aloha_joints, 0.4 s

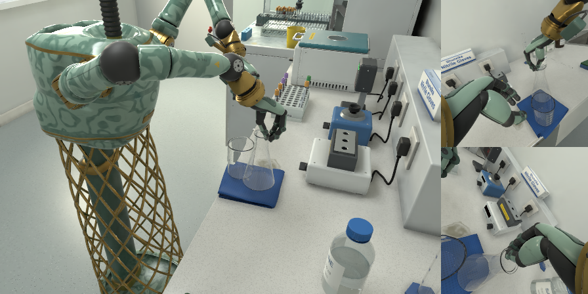R joints 122 24 59 88 -82 -44 36, 492 -55 183, 0 0 -100, 89 45 0, 0, tips 13 35 104, 18 43 105, 5 42 105. L joints 162 29 19 130 87 5 -85, 383 75 209, -5 -49 -87, -99 11 -1, 22, tips 13 -22 104, 18 -56 105, 3 -57 105. Torso joints 767. Camera 612 -717 582, -29 79 -55, 94 34 0
[2.819, 0.503, 0.335, 2.268, 1.520, 0.084, -1.492, 0.27, 0.013, -0.022, 0.104, 0.018, -0.056, 0.105, 0.003, -0.057, 0.105, 2.125, 0.426, 1.033, 1.535, -1.430, -0.770, 0.633, 0.00, 0.013, 0.035, 0.104, 0.018, 0.043, 0.105, 0.005, 0.042, 0.105, 0.767]

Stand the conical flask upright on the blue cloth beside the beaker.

[2.820, 0.505, 0.335, 2.269, 1.519, 0.084, -1.491, 0.27, 0.013, -0.022, 0.104, 0.018, -0.056, 0.105, 0.003, -0.057, 0.105, 2.114, 0.400, 1.012, 1.548, -1.461, -0.737, 0.688, 0.01, 0.017, 0.066, 0.085, 0.015, 0.021, 0.092, 0.004, 0.031, 0.098, 0.767]
